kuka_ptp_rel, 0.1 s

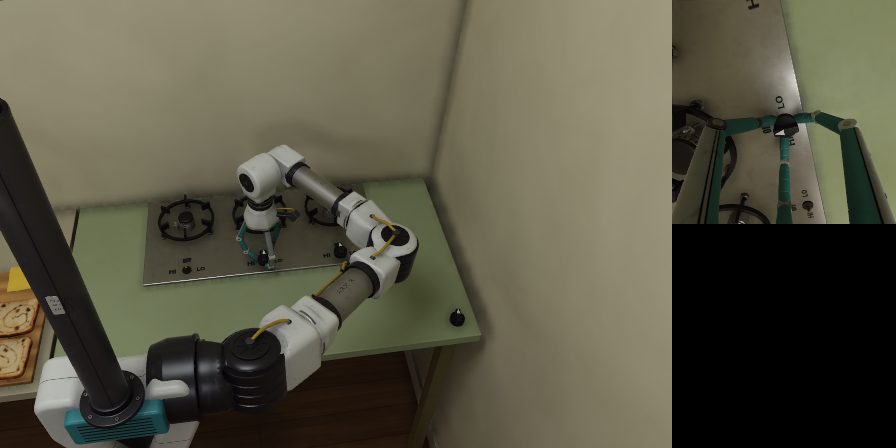R joints 79 52 -78 92 -97 91 82, 545 -239 21, -1 1 -100, -72 69 2, 27, tips 0 -18 198, 19 11 198, -16 10 198. Torso joints 337. Base. Camera -444 -243 1227, 66 -12 -74, -15 -99 3

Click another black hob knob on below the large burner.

PTP_REL {A1 -0.21, A2 -0.06, A3 -0.06, A4 -0.17, A5 -0.12, A6 -0.23, A7 -0.10}
GRIP(23.6)
SET_thumb({thumb_x -0.5, thumb_y 2.1, thumb_z -1.3})
SET_index({index_x -1.0, index_y -1.4, index_z -0.8})
SET_middle({middle_x 0.4, middle_y -2.1, middle_z -0.8})
